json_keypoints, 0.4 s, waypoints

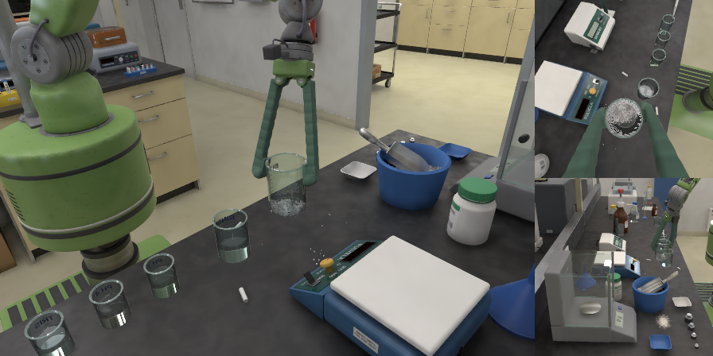R 307 -511 176, -31 -15 -94, -43 90 0, 84. Camera -141 -1017 547, 54 68 -49, 76 -65 -7
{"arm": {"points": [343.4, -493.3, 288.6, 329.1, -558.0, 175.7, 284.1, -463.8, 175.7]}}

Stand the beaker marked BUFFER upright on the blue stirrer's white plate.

{"arm": {"points": [340.5, -538.3, 323.0, 327.7, -597.4, 210.4, 281.9, -522.2, 210.6]}}
